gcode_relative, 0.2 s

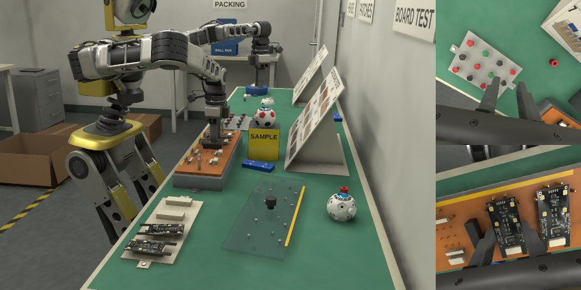R 349 6 863, 0 0 -100, -19 98 0, 42. L 380 380 981, 0 0 -100, 56 -83 0, 28. Base. Camera 834 -1162 1291, -36 87 -33, 93 38 0

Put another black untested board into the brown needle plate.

T1 G91 G1 X0.0 Y0.0 Z0.0 A0.0 B0.0 C0.0 S51.8
